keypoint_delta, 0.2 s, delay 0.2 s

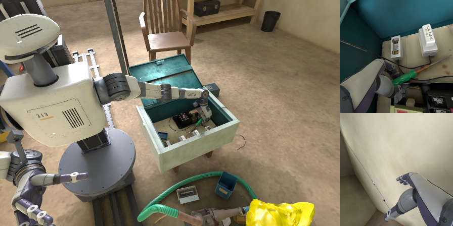R -218 368 127, 100 -1 -7, -7 -41 -91, 96, tips 15 -12 123, 21 106 124, 4 106 125, -13 107 122, -28 104 102. L 212 984 882, -31 95 11, -74 -31 60, 15, tips 15 -31 124, 23 -61 125, 6 -60 124, -10 -40 62, -21 -39 56. Base. Camera 1200, -2 71 70, 100 2 0

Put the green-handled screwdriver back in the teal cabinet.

R500500500 L500496500511505491489496509t500494499i499504499m500503499r500499495l500499497
